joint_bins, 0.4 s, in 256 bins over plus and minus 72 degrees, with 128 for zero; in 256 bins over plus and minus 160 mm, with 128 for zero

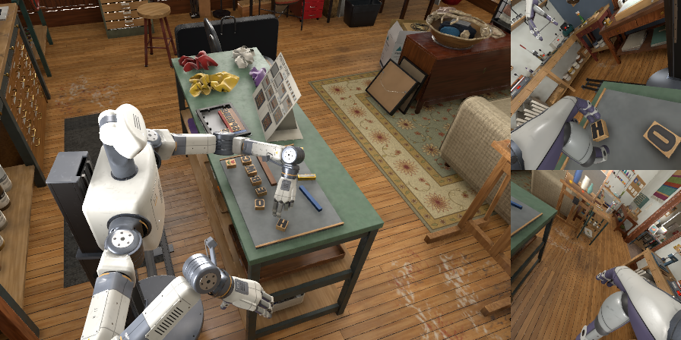R joints 85 95 -54 129 -92 83 -144, 403 -381 270, 0 0 -100, 100 0 0, 96, tips 15 -12 123, 21 106 124, 4 106 125, -13 107 122, -28 104 102. L joints 64 28 -53 75 -82 92 113, 564 104 82, -1 -2 -100, 33 94 -2, 51, tips 15 -14 124, 24 -79 126, 7 -80 125, -10 -40 66, -21 -39 59. Torso joints 661. Base. Camera 363 -861 1249, 7 71 -70, 100 -7 3

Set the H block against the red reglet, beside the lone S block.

128 128 128 128 128 128 128 255 128 128 128 128 128 128 128 128 128 128 128 128 128 128 128 130 117 123 115 126 130 116 135 128 128 128 128 128 128 128 128 128 128 128 128 128 128 128 128 128 128 128
